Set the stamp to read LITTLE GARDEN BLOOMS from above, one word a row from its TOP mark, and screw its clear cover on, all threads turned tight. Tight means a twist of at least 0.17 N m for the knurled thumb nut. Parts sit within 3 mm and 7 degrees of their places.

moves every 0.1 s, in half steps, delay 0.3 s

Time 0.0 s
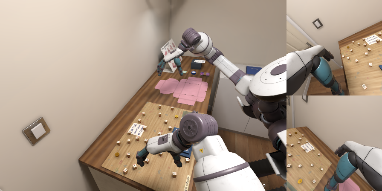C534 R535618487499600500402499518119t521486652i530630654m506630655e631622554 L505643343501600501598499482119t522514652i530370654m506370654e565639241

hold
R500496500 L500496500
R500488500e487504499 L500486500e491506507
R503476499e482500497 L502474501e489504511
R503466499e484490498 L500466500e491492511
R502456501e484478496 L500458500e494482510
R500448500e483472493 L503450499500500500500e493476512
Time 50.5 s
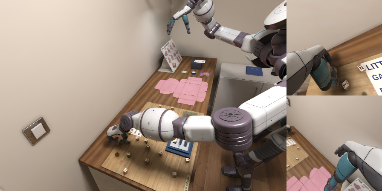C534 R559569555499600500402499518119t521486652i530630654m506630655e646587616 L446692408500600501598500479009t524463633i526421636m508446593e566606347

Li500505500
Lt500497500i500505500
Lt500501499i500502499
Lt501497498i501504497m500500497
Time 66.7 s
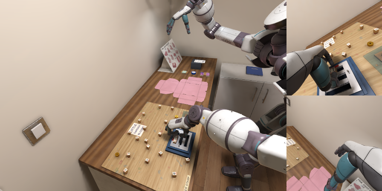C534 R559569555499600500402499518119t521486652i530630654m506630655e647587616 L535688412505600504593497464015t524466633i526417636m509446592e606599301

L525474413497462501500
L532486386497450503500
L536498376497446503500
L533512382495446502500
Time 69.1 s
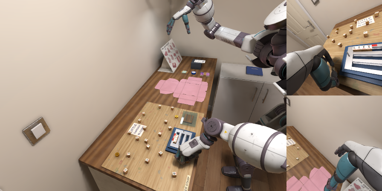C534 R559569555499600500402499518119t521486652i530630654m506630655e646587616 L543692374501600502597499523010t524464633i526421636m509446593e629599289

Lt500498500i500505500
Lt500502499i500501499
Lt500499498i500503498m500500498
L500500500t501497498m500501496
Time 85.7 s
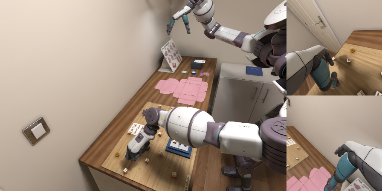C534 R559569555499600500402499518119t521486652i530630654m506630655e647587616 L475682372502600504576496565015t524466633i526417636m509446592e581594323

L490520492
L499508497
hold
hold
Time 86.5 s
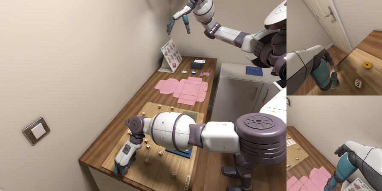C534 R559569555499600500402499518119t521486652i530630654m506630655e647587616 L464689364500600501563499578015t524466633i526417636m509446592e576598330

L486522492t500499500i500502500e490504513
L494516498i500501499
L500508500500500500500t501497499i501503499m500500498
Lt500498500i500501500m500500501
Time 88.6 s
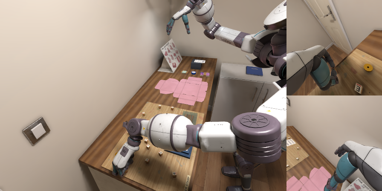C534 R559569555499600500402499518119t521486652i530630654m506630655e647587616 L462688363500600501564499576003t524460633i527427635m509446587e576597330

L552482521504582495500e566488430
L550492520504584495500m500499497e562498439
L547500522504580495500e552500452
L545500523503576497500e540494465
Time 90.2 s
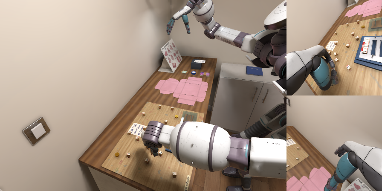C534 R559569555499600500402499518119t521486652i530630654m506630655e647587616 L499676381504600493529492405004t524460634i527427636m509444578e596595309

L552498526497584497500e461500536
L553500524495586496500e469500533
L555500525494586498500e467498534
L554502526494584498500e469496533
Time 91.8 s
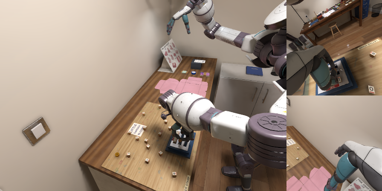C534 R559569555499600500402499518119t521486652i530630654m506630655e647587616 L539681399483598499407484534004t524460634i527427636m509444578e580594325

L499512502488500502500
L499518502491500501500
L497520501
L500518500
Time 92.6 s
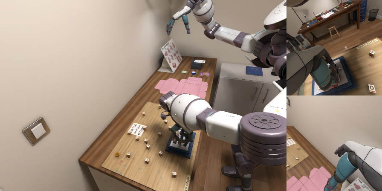C534 R559569555499600500402499518119t521486652i530630654m506630655e646587616 L538685399482598493407486534004t524460634i527427636m509444578e577596328

L500500500497500492500
L500502500494500489500
L497502501493500486500t502492497i502508495
L497502501
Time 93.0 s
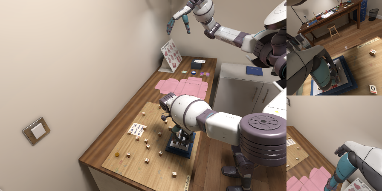C534 R559569555499600500402499518119t521486652i530630654m506630655e647587616 L539686399484598493407487534004t524460634i527427636m509444578e577597329

L498504499
L498504495502500501500
L497502492506500502500
hold
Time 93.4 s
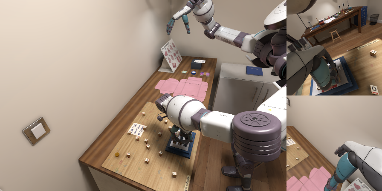C534 R559569555499600500402499518119t521486652i530630654m506630655e646587616 L539687399491599489406495535004t524460634i527428636m509444578e574598332

hold
hold
hold
hold
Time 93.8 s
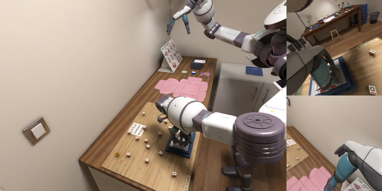C534 R559569554499600500402499518119t521486652i530630654m506630655e647587616 L538687398490599492406494535004t525460634i528428635m509444578e576598331

Lt500496498i500503498
Lt500500499i500500501
Lt500501500i500499500
hold
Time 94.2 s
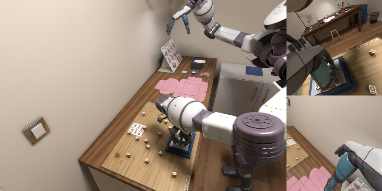C534 R559569555499600500402499518119t521486652i530630654m506630655e647587616 L538687398490599492406494535004t525460634i527428635m509444578e576598331

Lt500502500i500498499
Lt500504500i499494500m500501506
Lt500503499i499494500m500502509
Lt500501499m500501510
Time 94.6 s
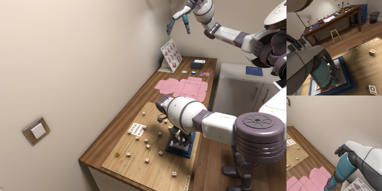C534 R559569555499600500402499518119t521486652i530630654m506630655e647587616 L538687398490599492406494535005t525461634i527427635m509444578e576598331

Lm500500508
Lm500499506
L501500498
L503498499e501492498
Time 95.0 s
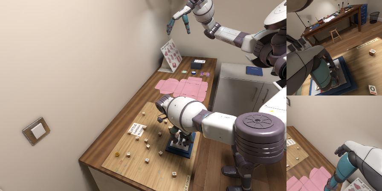C534 R559569555499600500402499518119t521486652i530630654m506630655e647587616 L538687398490599492406494535009t524463633i527421635m509446589e576598331

L503488499e502488496
L502472501e505486493
L493468527500496500500e489488515
L480474574503490499500e462494556
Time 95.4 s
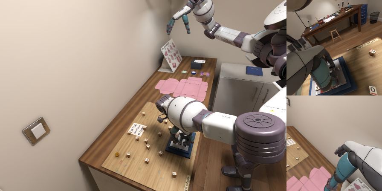C534 R559569555499600500402499518119t521486652i530630654m506630655e646587616 L538686398490599492406494535010t524463633i526421635m509445593e576597330

L472488610504486495500e446504584
L464494624504486495500e446510595
L466498625503484497500e451514599
L469500623503484497500e456514601
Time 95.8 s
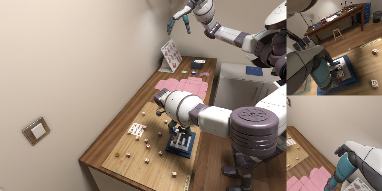C534 R560569554499600500402499518119t521486652i530630654m506630655e646587616 L535681412492599493404494528010t524463633i526421635m509445593e569595340

L470500622505484498500e463514600
L470500622505484498500e467516601
L470502622505484498500e473516603
L469504623505484498500e478518606
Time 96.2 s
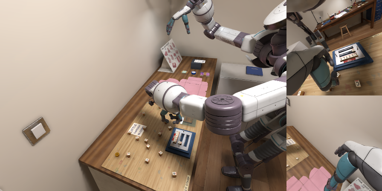C534 R559569555499600500402499518119t521486652i530630654m506630655e646587616 L528681439496600494401497517010t524463633i526421635m509445593e559598363

L467500623507484499500e484516608
L470504622507484499500e489518610
L470508620506484500500e495520612
L472520616506486500500e502526616
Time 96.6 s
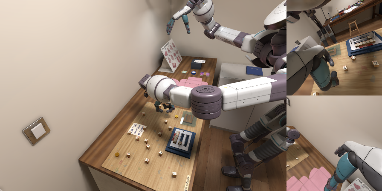C534 R559569555499600500402499518119t521486652i530630654m506630655e646587616 L520681466500600497400500504010t524463633i526421635m509445593e554602387

L475530592504488500500e507528598
L484534554
L494530521
L497512503503498503500
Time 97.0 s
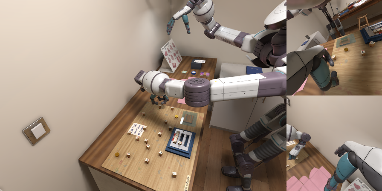C534 R559569555499600500402499518119t521486652i530630654m506630655e647587616 L514684490502600500400502493010t524463633i526421635m509445593e554607412

hold
hold
L500502500
hold
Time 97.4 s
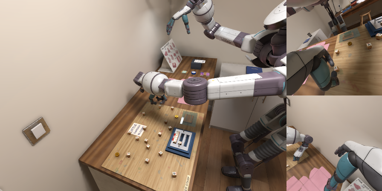C534 R559569554499600500402499518119t521486652i530630654m506630655e646587616 L513688493501600501400501492010t524463633i526421635m509445593e555610415

hold
L498502499
hold
hold
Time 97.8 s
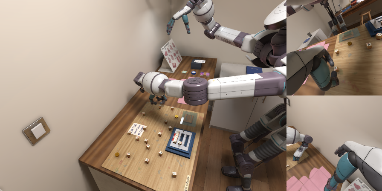C534 R559569555499600500402499518119t521486652i530630654m506630655e647587616 L513688493501600501400501492010t524463633i526421635m509445593e555610415

hold
L512510498i500499500
L522520494
L518522494
L505514498
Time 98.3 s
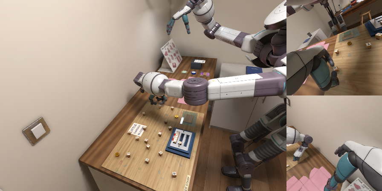C534 R559569555499600500402499518119t521486652i530630654m506630655e647587616 L513689493501600501400501492010t524463633i526421635m509445593e555610414

hold
L499502502
hold
hold
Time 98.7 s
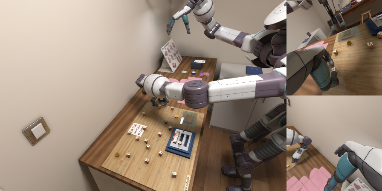C534 R559569554499600500402499518119t521486652i530630654m506630655e647587616 L516693492501600501400501492010t524463633i526420635m509445593e555612412

hold
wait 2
L501498498
hold
hold
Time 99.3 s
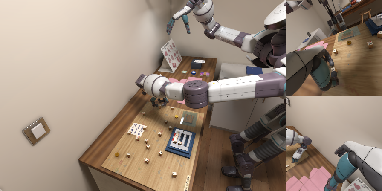C534 R559569555499600500402499518119t521486652i530630654m506630655e647587616 L516693492501600501400501492010t524463633i526420635m509445593e555612412

hold
Lt500498500i500502500
Lt500495500i500505500
hold
Li501505500
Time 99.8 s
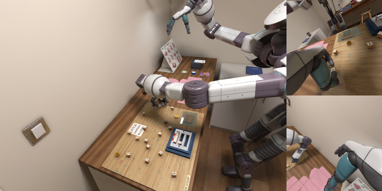C534 R559569555499600500402499518119t521486652i530630654m506630655e647587616 L516692492501600501400501492010t524463633i526420635m509445593e555612412

Lt500498500i501505500
Lt500498500i501505500
Lt500501499i500501499
Lt500497498i500503498m500501497
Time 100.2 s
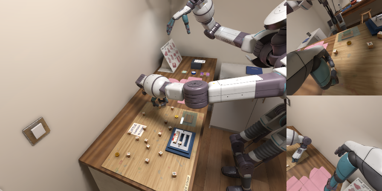C534 R559569555499600500402499518119t521486652i530630654m506630655e647587616 L516692492501600501400501492003t524459633i527426635m509445593e555612412

Lt501494496i501505496m500501496
Lt501494497
L500498500t501492497i501507497m500500496
L500484500m500500496
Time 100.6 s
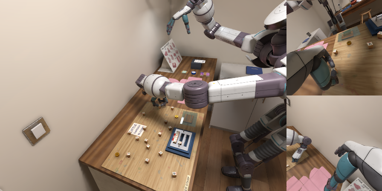C534 R559569555499600500402499518119t521486652i530630654m506630655e647587616 L516692492501600501400501492003t524460633i527427635m509446591e555612412

L501464498m500500496e495474491
L502444490500492500500m500500496e492464471
L506434474498478499500e495464439
L511444446501454498500m500500496e497472386
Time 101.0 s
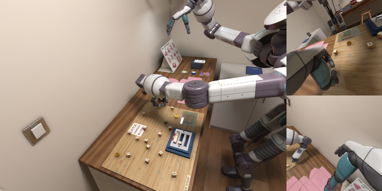C534 R559569555499600500402499518119t521486652i530630654m506630655e646587616 L516690492501600501400501492003t524460633i527427635m509446586e554610411

L517460421501434498500e506482338
L522482405503424497500e518494319
L522494405504420495500m500499498e536496318
L522498405504418495500e551494322
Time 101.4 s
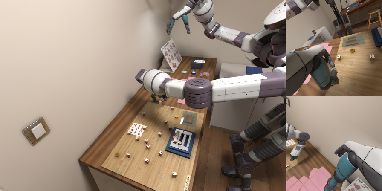C534 R559569555499600500402499518119t521486652i530630654m506630655e647587616 L518678484500600500405500468003t524459633i527427636m509446582e554603388

L524500404505416498500e568492325
L525502402505416498500e580486332
L526502400505416498500e590478344
L525504402504418500500e593476363
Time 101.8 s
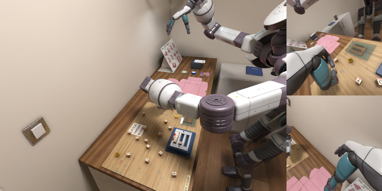C534 R559569554499600500402499518119t521486652i530630654m506630655e647587616 L523676464501600501440502420003t524459633i527427636m509445579e564601350

L521500407504420500500e595470379
L522504416504428500500e589474400
L518500425504436502500e581478419
L517500431502438501500
